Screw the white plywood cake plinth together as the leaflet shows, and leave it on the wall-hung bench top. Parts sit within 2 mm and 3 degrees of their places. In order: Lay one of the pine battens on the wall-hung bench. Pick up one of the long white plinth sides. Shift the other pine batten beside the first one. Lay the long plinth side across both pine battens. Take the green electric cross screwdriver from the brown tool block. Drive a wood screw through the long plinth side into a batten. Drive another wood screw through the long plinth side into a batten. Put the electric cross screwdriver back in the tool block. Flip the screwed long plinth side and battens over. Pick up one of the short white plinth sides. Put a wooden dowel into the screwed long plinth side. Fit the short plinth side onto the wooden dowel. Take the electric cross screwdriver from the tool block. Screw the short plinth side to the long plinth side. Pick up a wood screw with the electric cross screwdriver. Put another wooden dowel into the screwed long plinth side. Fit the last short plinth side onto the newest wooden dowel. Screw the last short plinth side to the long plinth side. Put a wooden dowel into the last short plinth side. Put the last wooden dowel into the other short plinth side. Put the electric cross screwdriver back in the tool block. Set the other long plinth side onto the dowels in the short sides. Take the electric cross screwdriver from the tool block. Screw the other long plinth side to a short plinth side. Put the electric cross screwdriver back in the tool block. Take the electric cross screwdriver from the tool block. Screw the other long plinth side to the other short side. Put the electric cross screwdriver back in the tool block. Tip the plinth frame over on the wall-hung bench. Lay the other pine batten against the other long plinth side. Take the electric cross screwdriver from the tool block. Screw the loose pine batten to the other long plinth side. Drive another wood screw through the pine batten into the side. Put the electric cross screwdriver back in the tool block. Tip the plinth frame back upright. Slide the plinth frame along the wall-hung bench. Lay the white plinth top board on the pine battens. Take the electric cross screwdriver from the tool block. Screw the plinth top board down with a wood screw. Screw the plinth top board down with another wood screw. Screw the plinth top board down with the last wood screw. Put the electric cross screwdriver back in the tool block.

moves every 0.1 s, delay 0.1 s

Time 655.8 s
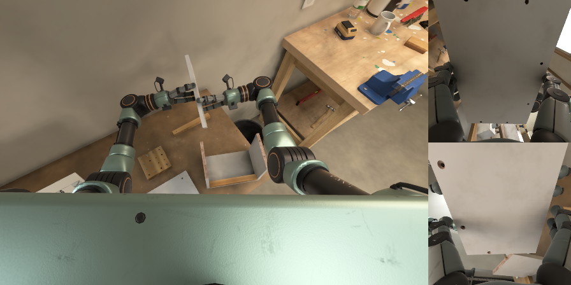C565 R487634352403511479499587549126t500410636i512589637m488589637e550612286 L482628363597488521500413451126t500581642i512419643m488419643e430621272

Rt500505504i500496503m500496503
Rt500513508i500488508m500488508
Ri500488508m500488508
Rt500503502i500495504m500494504
Rt500508503i500494502m500494502
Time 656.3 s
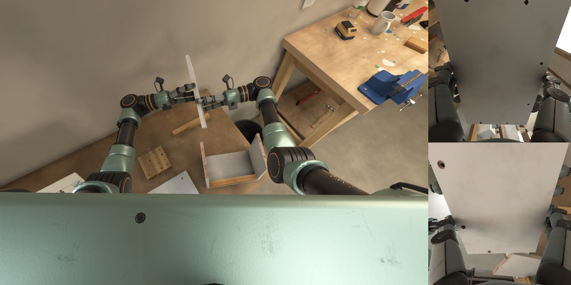C565 R487634352403511479499587549126t500416641i512583642m488582643e550612286 L482628363597489521500413451126t500581642i512419643m488419642e430621272

Rt500528509i500479507m500479507
Rt500548510i500464509m500465509
Rt500554509i500459509m500459509
Rt500554508i500459509m500459509
hold
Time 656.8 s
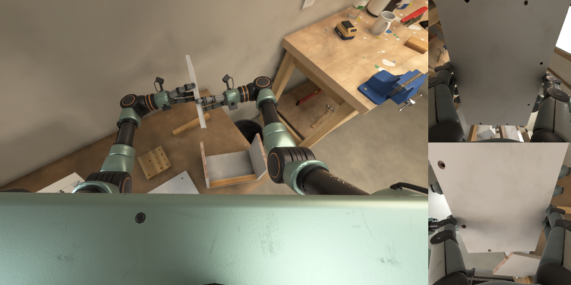C565 R487634352403511479499587549126t500419642i512581643m488580643e550612286 L482628363597488521500413451126t500581642i512419643m488419642e430621272

hold
Rt500552508i500460509m500460509 Lt500464509i500535509m500531509
Rt500548509i500463509m500463509
Rt500543509i500467509m500467509
Rt500537509i500473508m500473508
Rt500530508i500478507m500478507
Rt500526508i500481507m500481507
Rt500523508i500483506m500483506
Rt500530509i500478507m500478507
Rt500536510i500474508m500475508
Rt500540509i500471508m500472508
Rt500548509i500465509m500465509
Rt500551509i500462509m500463509
Rt500552509i500461509m500461509 Li500536509m500532509
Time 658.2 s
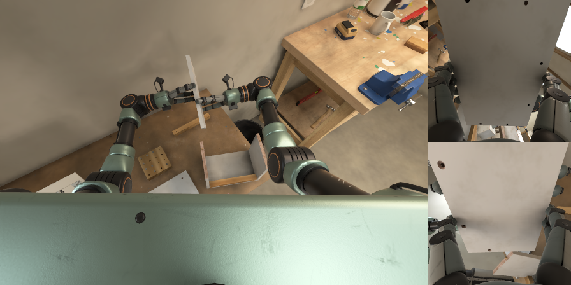C565 R487634352403511479499587549126t500418642i512580643m488580643e550612286 L482628363597488521500413451126t500581642i512419643m488419643e430621272

Ri500462509m500462509
Rt500548509i500464509m500465509
Rt500545509i500467509m500468509
Rt500542509i500470508m500470508
Rt500539509i500472508m500472508
Rt500538509i500473508m500473508
Rt500536509i500474508m500474508 Lt500473508i500527508m500524508
Rm500475508 Lt500491504i500509504m500508504
Lt500501500i500499500m500499500
Ri500475508 Lt500502499i500498499m500498499
Lt500503498i500497498m500497498
Lt500503497i500497497m500497497
